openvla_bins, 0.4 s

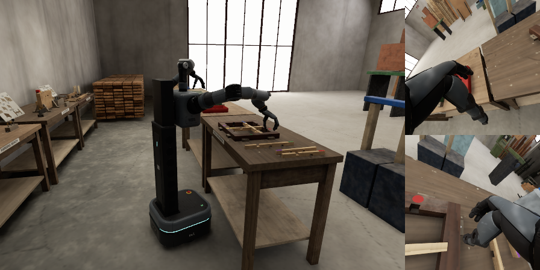R 485 -54 1702, -2 95 32, 97 10 -23, 44, tips 17 16 124, 26 77 125, 6 77 124, -15 77 121. L -36 -458 2286, 0 96 30, -86 15 -48, 96, tips 17 13 122, 29 -106 123, 6 -107 125, -18 -107 121. Base. Camera 542, 0 -96 -30

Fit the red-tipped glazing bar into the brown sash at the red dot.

161 150 57 126 188 146 117 128 128 128 128 128 128 128 128 128 128 128 128 128 128 128 128 128 128 255 128 128 128 128 128 128 128 128 128 128 128 128 128 128 128
